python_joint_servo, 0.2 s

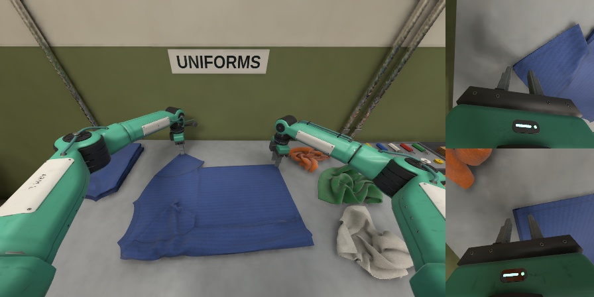R joints 76 39 -80 78 81 -91 -54, 679 -269 840, -6 0 -100, -100 -5 6, 36. L joints 85 22 -96 50 -86 83 -47, 771 227 839, -6 -1 -100, -96 -26 6, 35. Torso joints 581. Base. Head 0 40. Camera 142 0 1381, 76 0 -65, 0 -100 0
right.servo_j([1.324, 0.676, -1.399, 1.367, 1.412, -1.588, -0.949])
right.gripper.move(0.036)
left.servo_j([1.490, 0.390, -1.681, 0.881, -1.508, 1.457, -0.822])
left.gripper.move(0.035)
torso.move(0.581)
base.move(0.000, 0.000, 0.000)
head.move(0.001, 0.697)

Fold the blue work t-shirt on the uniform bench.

right.servo_j([1.297, 0.671, -1.403, 1.361, 1.396, -1.561, -0.949])
left.servo_j([1.465, 0.385, -1.685, 0.868, -1.516, 1.431, -0.828])
